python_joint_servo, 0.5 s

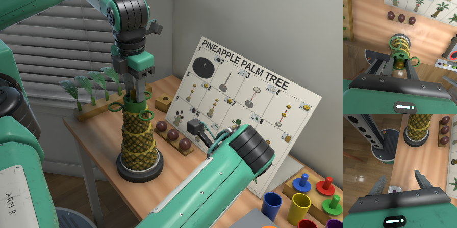R joints 98 106 -93 113 -58 98 -94, 325 -513 164, -14 51 -85, 97 26 0, 83. L joints 110 -17 -85 83 109 -91 -78, 376 -258 263, 1 0 -100, 2 -100 0, 34. Torso joints 566. Camera -1 -835 727, 52 60 -61, 76 -65 0
right.servo_j([1.706, 1.844, -1.624, 1.964, -1.019, 1.715, -1.649])
right.gripper.move(0.083)
left.servo_j([1.924, -0.300, -1.481, 1.441, 1.895, -1.594, -1.364])
left.gripper.move(0.034)
torso.move(0.566)

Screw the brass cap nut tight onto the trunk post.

right.servo_j([1.705, 1.844, -1.626, 1.964, -1.019, 1.713, -1.650])
left.servo_j([2.026, -0.294, -1.570, 1.441, 2.014, -1.493, -0.304])
